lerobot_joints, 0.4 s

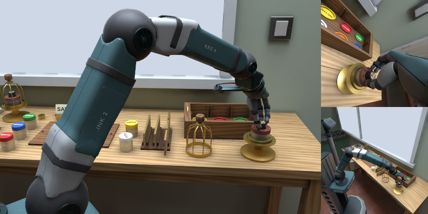R joints 0 25 89 25 -25, 701 1 114, 10 -25 -96, 94 33 1, 34, tips 15 22 124, 24 71 126, 6 71 125. Torso joints 492. Camera -57 -495 516, 55 74 -38, 80 -60 -1
{"j1.pos": -0.1, "j2.pos": 25.1, "j3.pos": 88.9, "j4.pos": 25.5, "j5.pos": -24.5, "grip.pos": 35, "thumb_x.pos": 15.5, "thumb_y.pos": 22.4, "thumb_z.pos": 124.5, "index_x.pos": 23.7, "index_y.pos": 71.4, "index_z.pos": 125.5, "middle_x.pos": 6.4, "middle_y.pos": 71.0, "middle_z.pos": 125.5, "t1.pos": 492.1}

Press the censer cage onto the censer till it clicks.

{"j1.pos": -0.6, "j2.pos": 22.4, "j3.pos": 87.7, "j4.pos": 29.6, "j5.pos": -23.2, "grip.pos": 39, "thumb_x.pos": 14.6, "thumb_y.pos": 20.5, "thumb_z.pos": 124.5, "index_x.pos": 23.7, "index_y.pos": 73.0, "index_z.pos": 125.6, "middle_x.pos": 6.4, "middle_y.pos": 72.6, "middle_z.pos": 125.5, "t1.pos": 492.1}
